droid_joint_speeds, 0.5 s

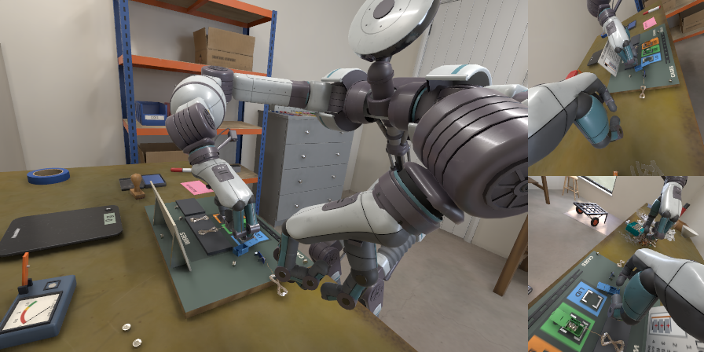R joints 129 27 -104 94 -57 52 139, 680 86 56, -15 -2 -99, -11 99 -1, 10, tips 24 37 134, 26 80 135, 9 54 93. L joints 136 73 -106 107 112 -52 -35, 694 340 106, 0 0 -100, -50 87 0, 3, tips 24 -42 133, 27 -76 136, 9 -54 93. Torso joints 288. Base. Camera 918 526 357, -53 -79 -31, -84 53 9

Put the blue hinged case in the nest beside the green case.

[-0.03, -0.09, -0.01, -0.11, 0.06, 0.04, -0.09, 0.92, 0.000, 0.000, 0.000, 0.000, 0.000, 0.000, 0.000, 0.000, 0.000, 0.00, 0.00, 0.00, 0.00, 0.00, 0.00, -0.01, 0.97, 0.000, 0.000, 0.000, 0.000, 0.000, 0.000, 0.000, 0.000, 0.000, 0.001, 0.000, 0.000, 0.000]
